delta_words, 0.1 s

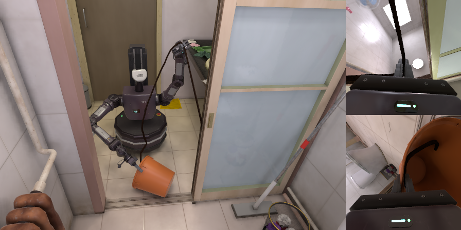R -186 1313 1155, 75 52 -41, -15 73 66, 10. L 74 382 1271, 5 -46 -89, 84 -47 29, 4. Camera 1556, 2 56 83, 100 -4 0

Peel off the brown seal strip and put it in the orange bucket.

R right 1 down 6 away 2 tipaway 0 close 4 L left 3 up 3 away 1 tipnear 1 close 4
